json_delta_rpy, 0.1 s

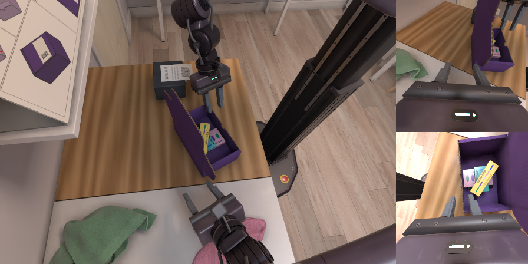R 302 -75 99, -2 42 -91, 100 4 0, 32. L 472 144 112, 3 -82 -57, -100 -4 0, 55. Base. Camera 548 241 668, -24 -40 -88, -89 46 4

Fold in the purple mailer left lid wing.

{"right": {"position": {"x": 1.3, "y": 4.8, "z": -11.3}, "rotation": {"roll": 0.0, "pitch": 0.0, "yaw": -0.5}}}
